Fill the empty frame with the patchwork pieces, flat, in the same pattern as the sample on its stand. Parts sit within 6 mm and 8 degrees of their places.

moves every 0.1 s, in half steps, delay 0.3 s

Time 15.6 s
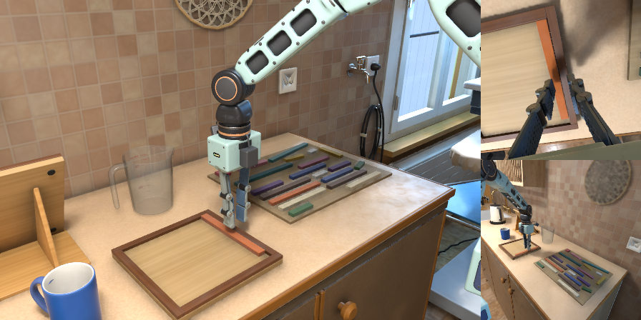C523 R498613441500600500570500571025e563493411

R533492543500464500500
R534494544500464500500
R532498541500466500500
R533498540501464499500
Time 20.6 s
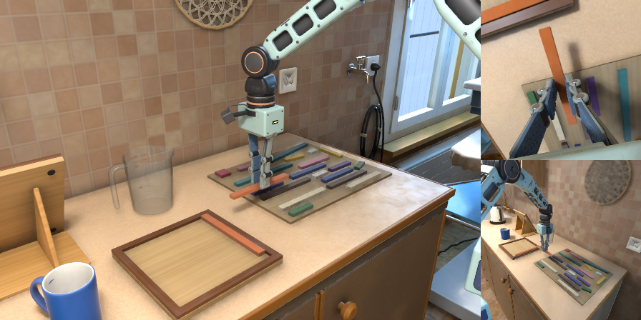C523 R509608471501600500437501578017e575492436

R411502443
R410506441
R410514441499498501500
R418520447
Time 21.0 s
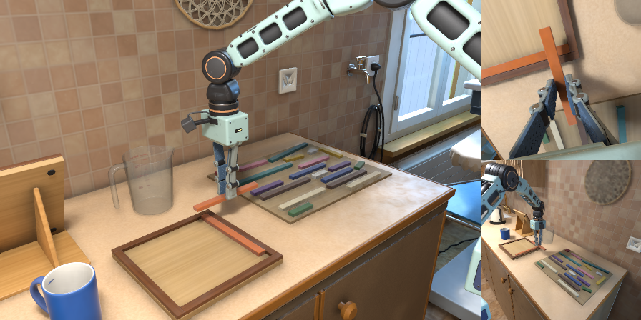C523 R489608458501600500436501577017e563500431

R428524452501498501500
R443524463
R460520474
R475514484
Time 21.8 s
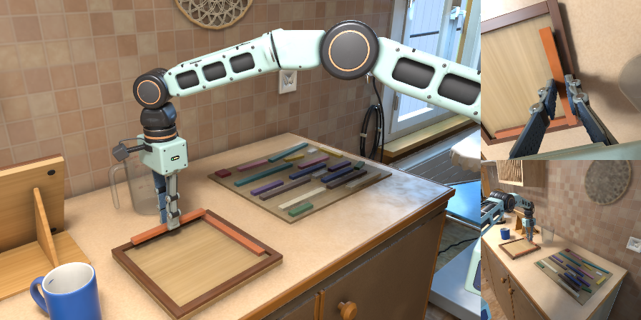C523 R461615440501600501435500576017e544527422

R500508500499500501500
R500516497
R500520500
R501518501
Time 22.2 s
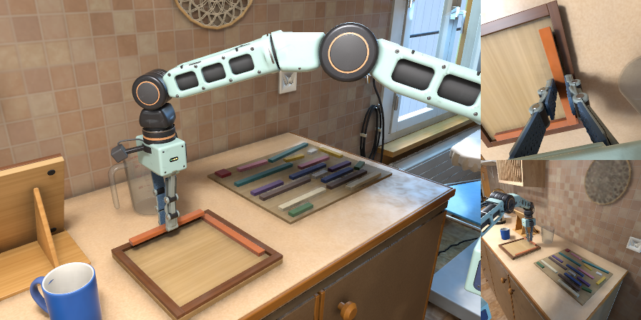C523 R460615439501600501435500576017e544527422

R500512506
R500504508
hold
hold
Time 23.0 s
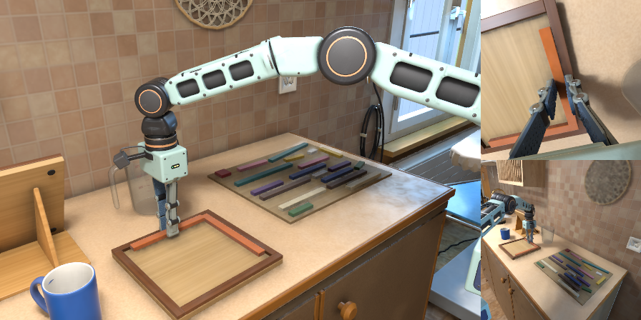C523 R460620440500600500435500576017e544528423

hold
R501492501
R504476502
R519462510
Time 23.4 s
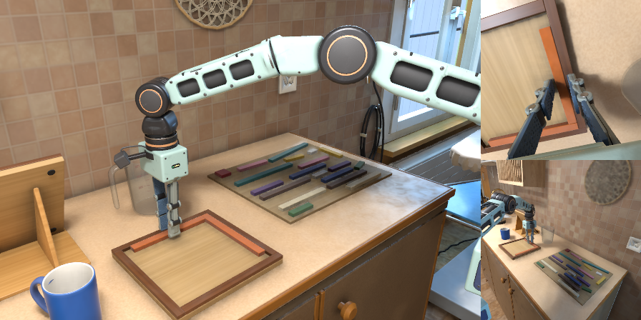C523 R461619441500600500435500576026e544528423

R544460522
R567466536
R584478543
R592488546499502499500
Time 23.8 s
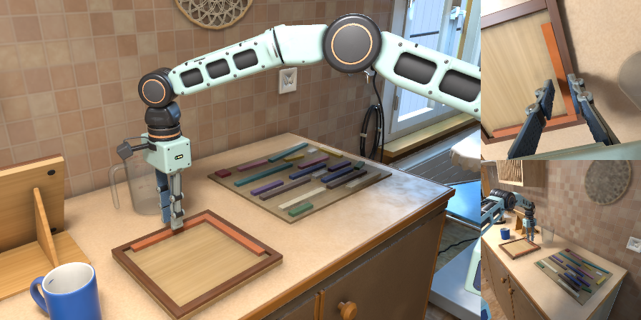C523 R464614442500600500435500576027e546524423

R595494546
R594498548
R595500549
R594500548
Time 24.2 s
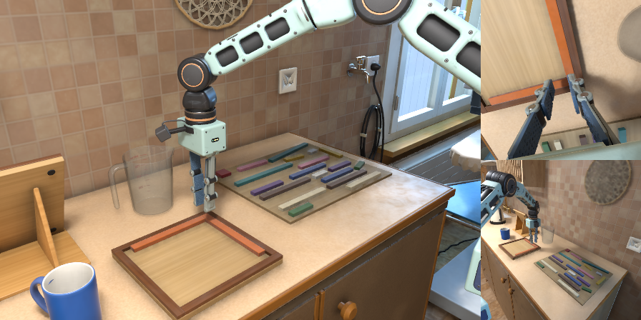C523 R482610451500600500436500577027e558506428

R594500548500502497500e549462507
R594500548
R594500548
R594506548500502500500
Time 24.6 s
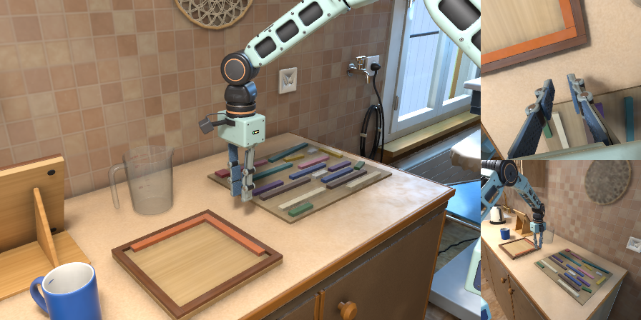C523 R503610462500600499436500577027e570494433

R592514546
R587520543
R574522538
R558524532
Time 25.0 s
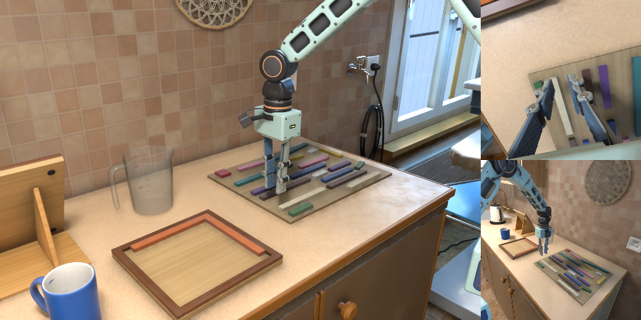C523 R523611472500600500437500578027e581487435

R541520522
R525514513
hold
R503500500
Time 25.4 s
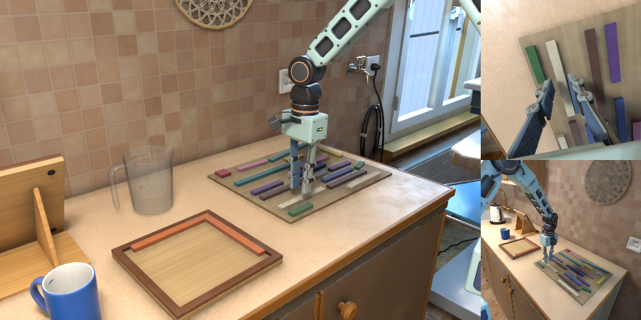C523 R538615480500600499437500578027e588485439

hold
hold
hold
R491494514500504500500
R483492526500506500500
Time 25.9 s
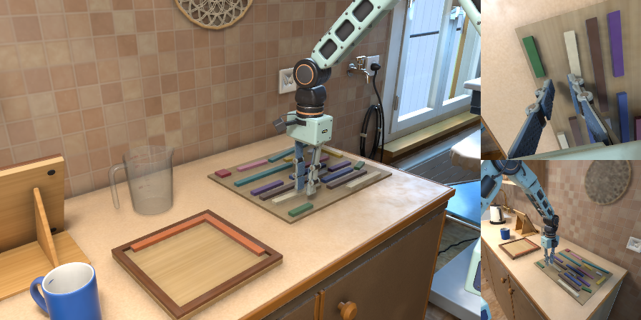C523 R541616481500600499437500578027e589485440

R481498530499508499500
R484508525499506499500
R489508515500504500500
hold
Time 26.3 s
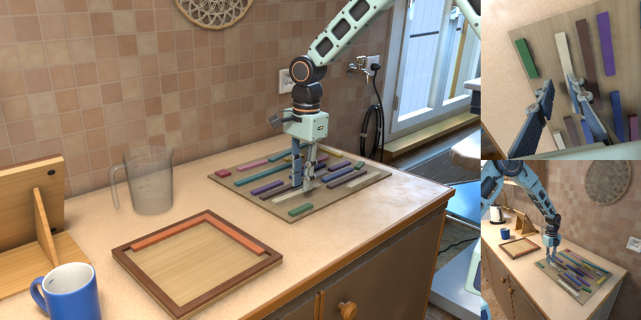C523 R538615484500600499439501579027e588487441

hold
hold
R499510501
R500518503501498501500
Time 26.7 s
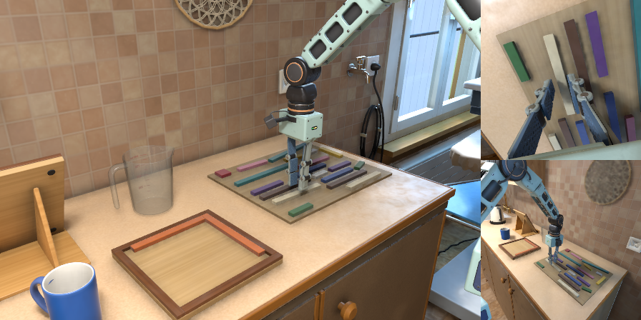C523 R537617487501600499441501581027e586489443

R501522501
R500518500
R500512500
R500506500
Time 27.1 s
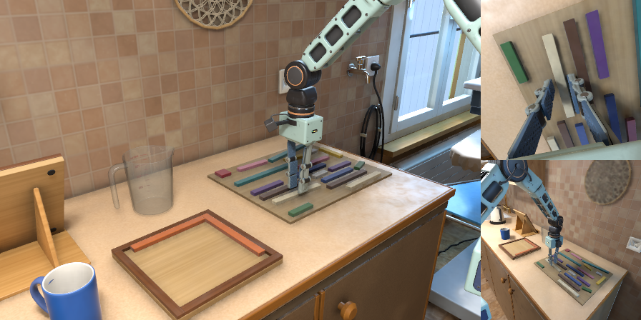C523 R537619487500600499441500581027e586490444

R500504500
hold
hold
hold
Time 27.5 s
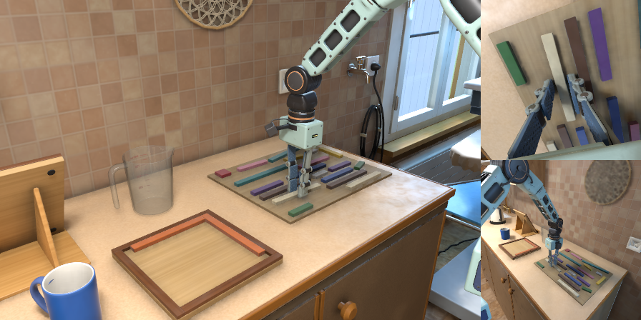C523 R537621487500600500441500581027e585491445

R500498500500500500487
hold
R500500500
hold
R500498500
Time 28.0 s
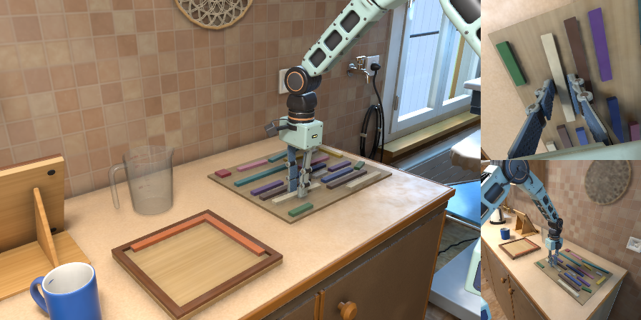C523 R537622487500600500441500581024e585491445

R499482499500500500495
R496464496500504500500
R487456485500514500500
R477456472500522500500
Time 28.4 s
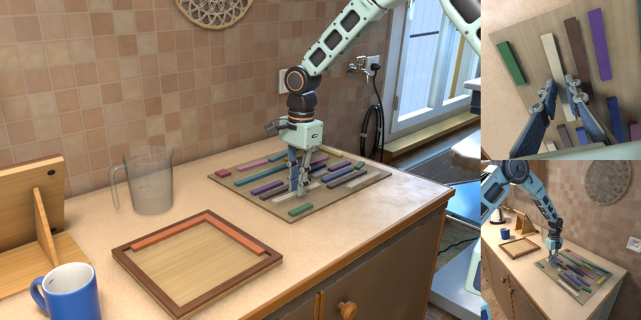C523 R537621487500600499441500581017e585491445

R467466463500530500500
R463476458499534499500
R460484458499536499500
R460488455500536500500
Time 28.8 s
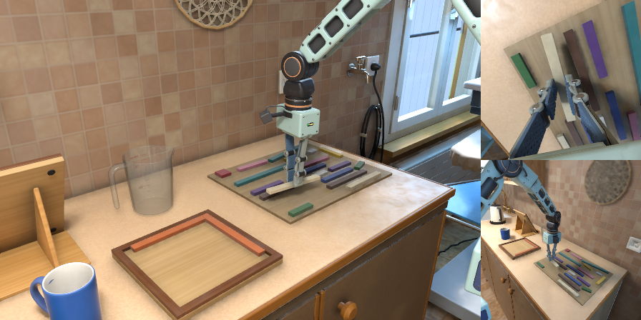C523 R533612483500600500451500587017e586487440

R463494455500536500500
R463498455500536500500
R461500460500536500500
R460500458499534501500
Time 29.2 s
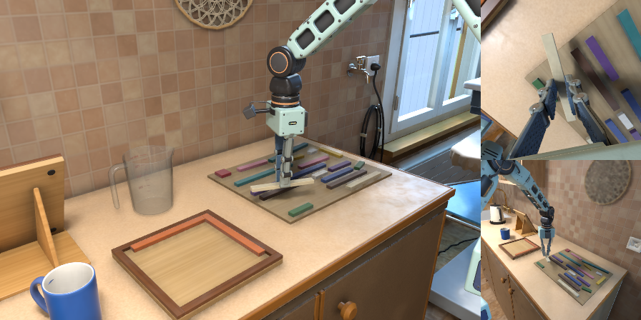C523 R524609474500600500476500597017e582486433

R461500457499536501500
R463500455500536500500
R461500457500536500500
R460500455500536500500
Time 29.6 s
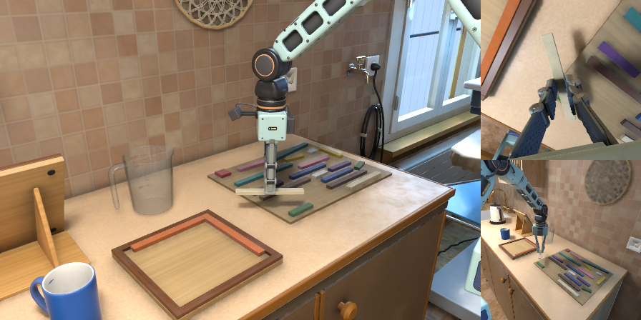C523 R516608464500600500503500600017e577487428

R461502457500534500500
R461504457500536500500
R461508457499536501500
R461510457499534501500
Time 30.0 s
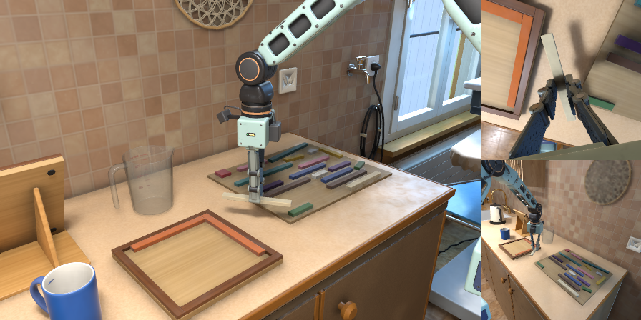C523 R507609455501600500530500595017e572488422

R461514457500536500500
R461518457501536501500
R465520461501532501500
R471516467499526501500
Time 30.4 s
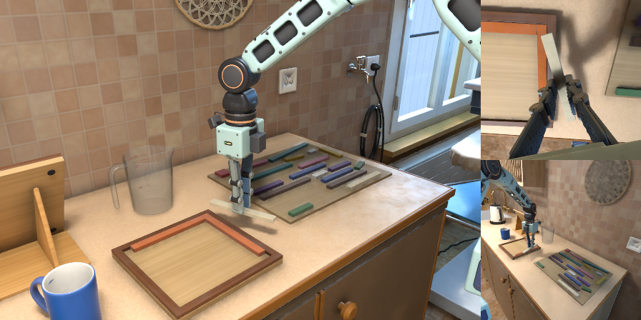C523 R499610446501600499555500584017e567491417

R477514475499520501500
R484512482500514500500
R493506490500508500500
hold
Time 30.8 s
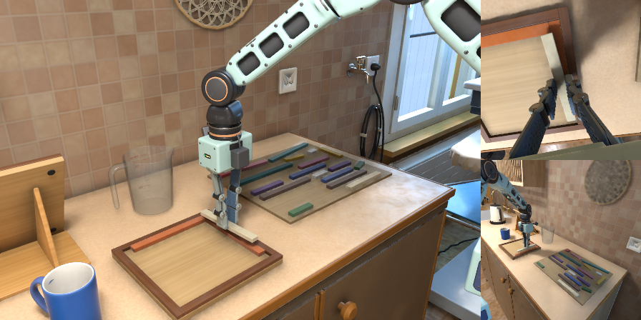C523 R492614438500600500572500569017e561496411

hold
R499500501
hold
R500502500
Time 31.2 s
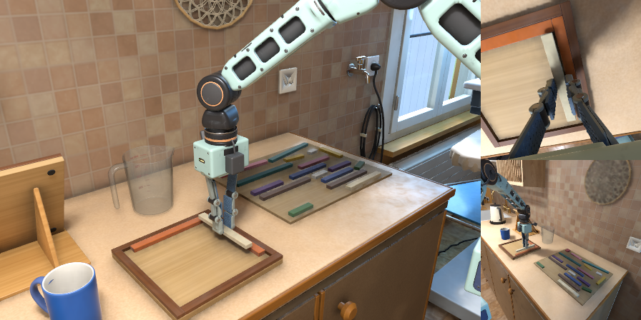C523 R491615436500600500576500565017e559497410

R501508499
R500514500501500499500
R500516500
R499514501
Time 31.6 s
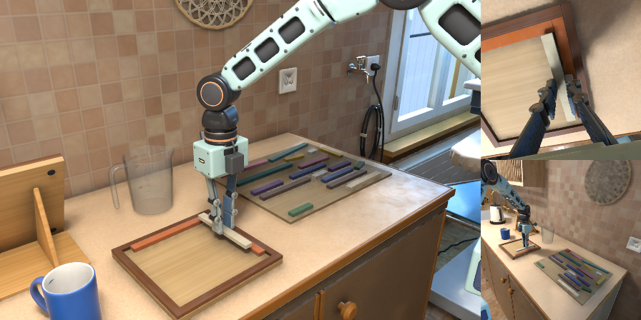C523 R491616436500600500576500566017e559497410

R501508504
R501502507
R501500507e499500496
hold
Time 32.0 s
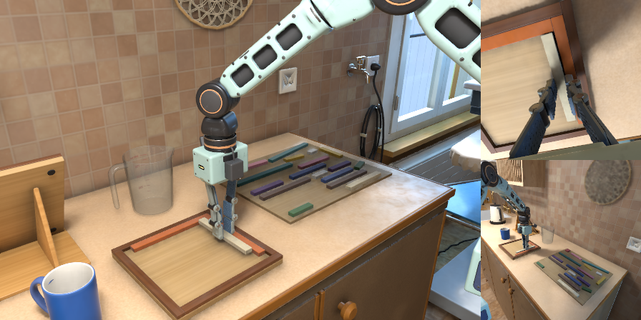C523 R490619436501600500576499566017e558499410

hold
hold
R500500503500502500510
R500500503500502500508
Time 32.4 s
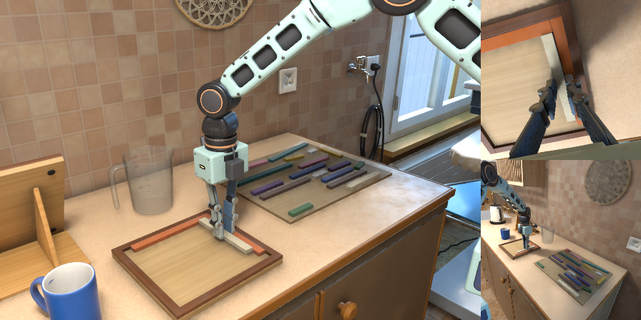C523 R491619437501600500575499566017e557499410

hold
hold
R501492501
R504474504501498501500
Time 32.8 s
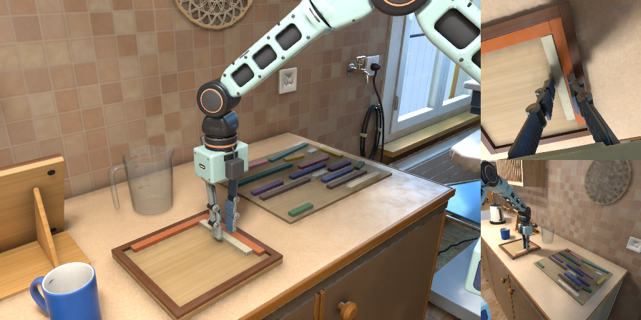C523 R491619437501600500576499565025e557499410

R518462514501490501500
R542464529500480500500
R563472546499472499500
R573480555499466499500
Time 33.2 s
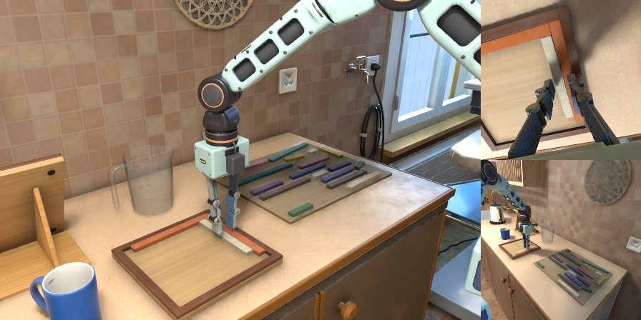C523 R491615438500600501575500566026e559497410

R578488557500464500500
R578496557500464500500
R579498555500464497500
R579500558500464497500
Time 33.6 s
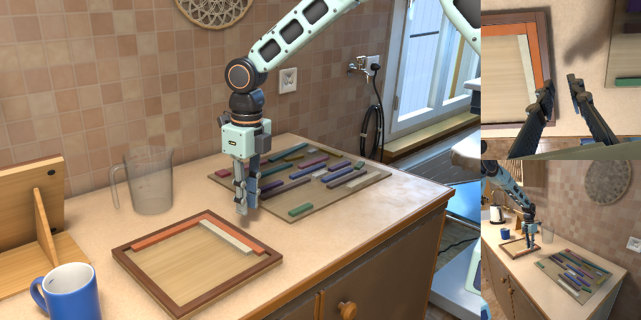C523 R505610448500600500558500581026e568489415

R579500558500464497500
R579500558500464500500
R580500557500464500500
R582500558500462497500
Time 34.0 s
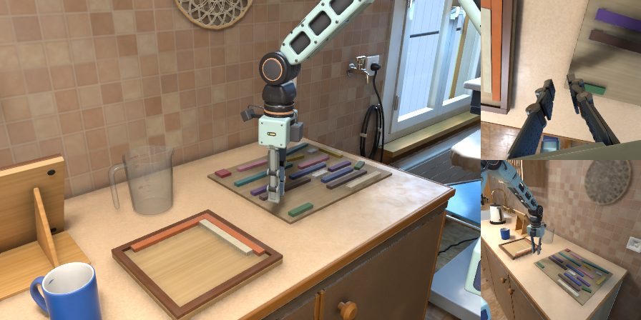C523 R522609460500600500534500594026e578484421

R579500558500462497500
R578500557500464500500
R579500555500464500500
R579500558501464499500
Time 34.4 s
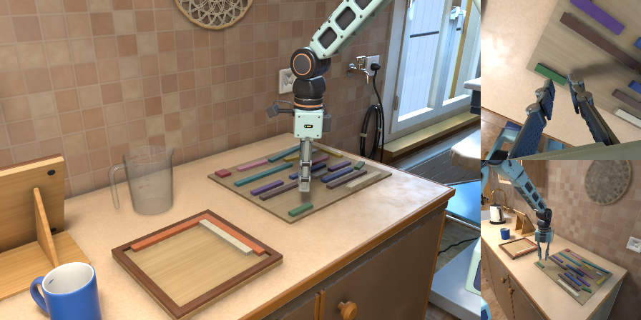C523 R540609473500600500506500600026e587481428

R578502557501464499500
R578502557500464500500
R579506558499464499500
R580512560500464497500
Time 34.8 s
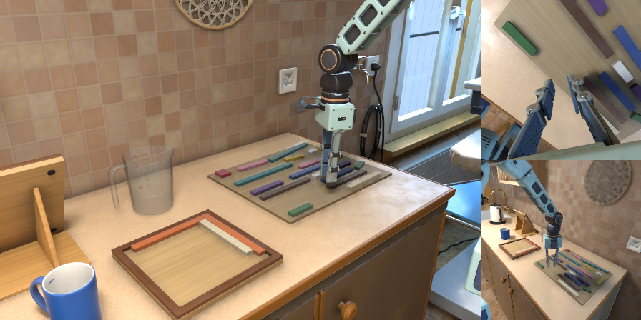C523 R557609485500600500479500598026e596479434

R575520554501466499500
R567524548501468499500
R553524538500474500500
R539520529500482500500
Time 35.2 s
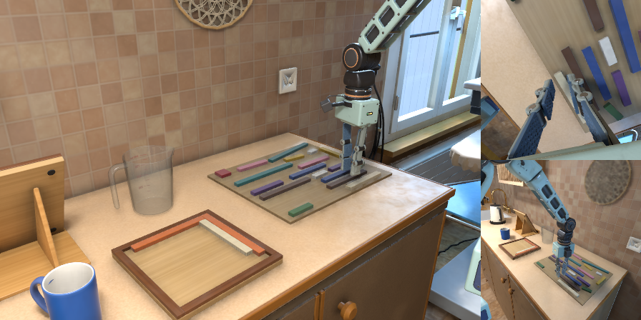C523 R574611498500600499453501588026e604480441

R523512517501490499500
R509506508
hold
hold
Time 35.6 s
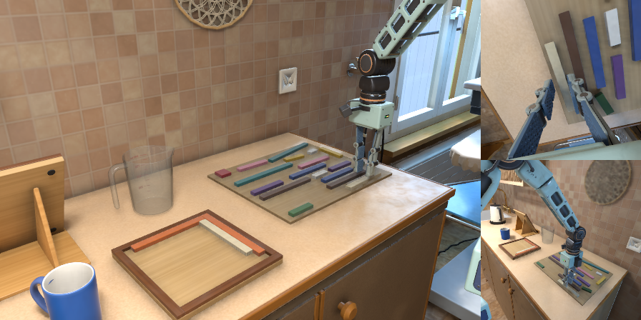C523 R585616505500600499439501579026e609483449

hold
R497508497500498500500
R496518496500496503500
R497522497
R500518500
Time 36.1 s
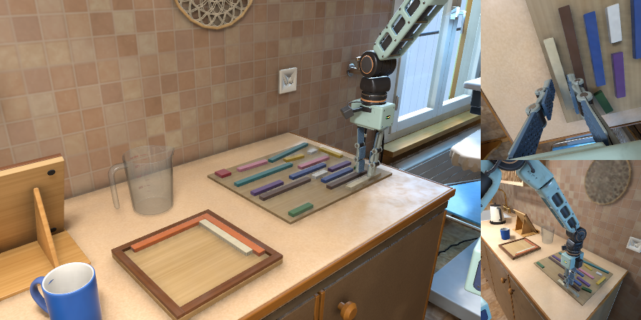C523 R586616506501600499438501579026e609484449

R500512500
R500508500
hold
hold
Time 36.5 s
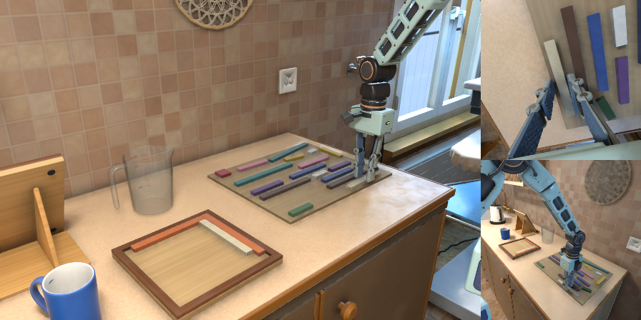C523 R585620505500600499437500577026e609485451

hold
R500500500500500500488
hold
hold
hold
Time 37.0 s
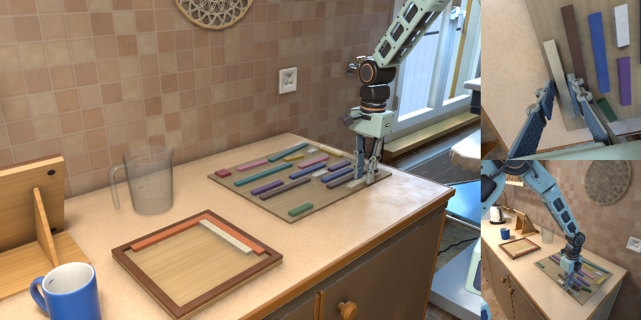C523 R585621505500600499437500577026e609486452

R500490500
R499470499500500500495
R484454491e493480468
R463450477
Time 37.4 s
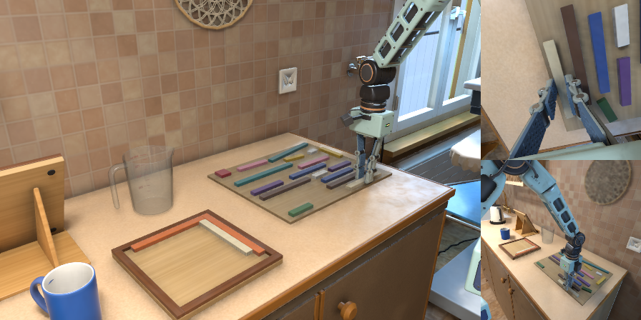C523 R585621505500600499437500577018e609486452

R438458464
R418468453
R408482448499498499500
R403492445
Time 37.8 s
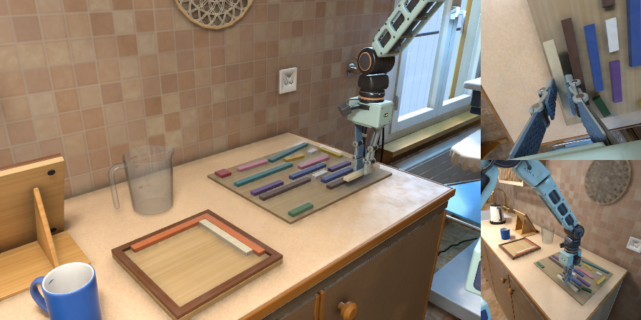C523 R581613503499600499437500577017e608482446

R405500445
R404500444
R405500445
R403500445
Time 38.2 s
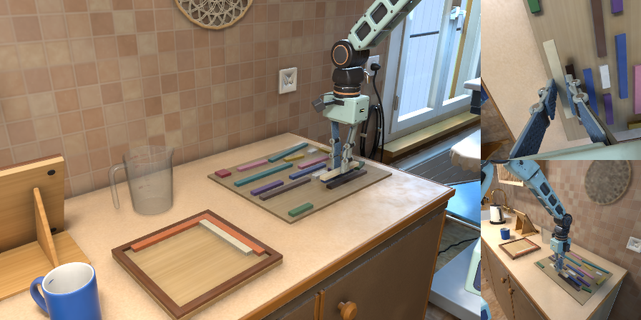C523 R562608492501600499436501577017e601480439

R405500445
R404500444
R405500445
R404500446
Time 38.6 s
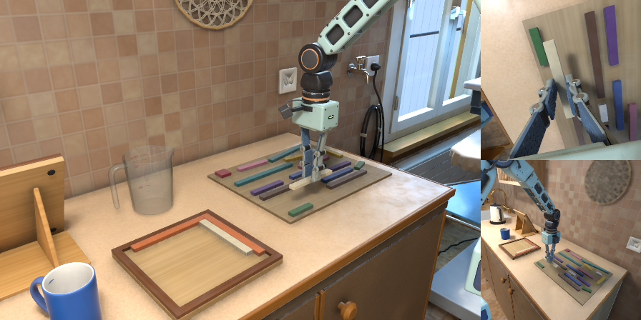C523 R541608480501600499436501577017e592482436

R404500446499498501500
R403500442
R403500442
R404500444501498501500
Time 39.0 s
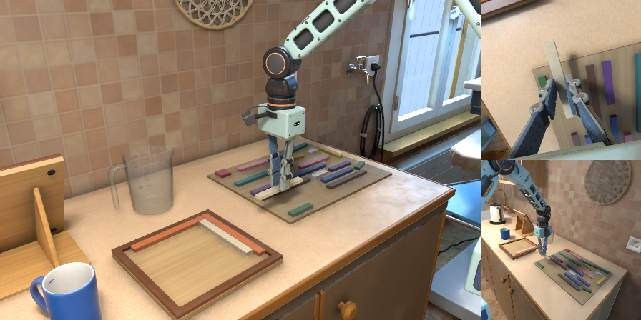C523 R521608468501600500436501577017e581486433

R407500447
R404500446
R404506446
R404512444
